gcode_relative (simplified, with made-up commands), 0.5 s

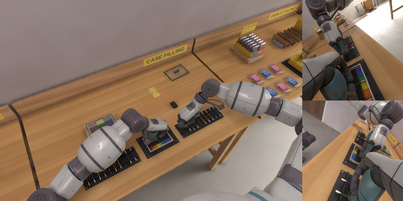R 612 -357 25, -2 0 -100, 10 99 -1, 0, tips 24 50 133, 28 65 135, 9 54 84. L 627 -186 24, -4 0 -100, -5 100 0, 0, tips 24 -44 133, 27 -73 135, 9 -54 93. Base. Camera 200 160 1025, 51 -35 -79, -53 -85 3

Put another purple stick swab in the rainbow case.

T1 G91 G1 X8.0 Y67.1 Z8.3
T2 G91 G1 X-3.1 Y87.7 Z8.4 A0.3 B-1.2 C0.0 S0.0
